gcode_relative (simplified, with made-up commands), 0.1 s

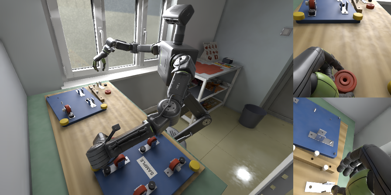R 557 -179 174, 0 0 -100, 94 34 0, 27, tips 15 26 125, 21 67 125, 4 68 125, -13 68 122, -28 70 109. L 425 423 24, -46 -46 -76, -70 71 0, 27, tips 15 -18 124, 15 -75 125, 6 -44 70, -10 -40 62, -21 -40 56. Base. Camera 364 882 565, -16 -84 -52, -99 14 8

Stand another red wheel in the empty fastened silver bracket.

T1 G91 G1 X0.0 Y0.0 Z0.0 A0.0 B0.0 C0.0 S26.5
T2 G91 G1 X0.0 Y0.0 Z0.0 A0.0 B0.0 C0.0 S11.5
T2 M100 (middle) 0.0 0.0 -1.1
T2 M100 (ring) 0.0 0.0 -0.9
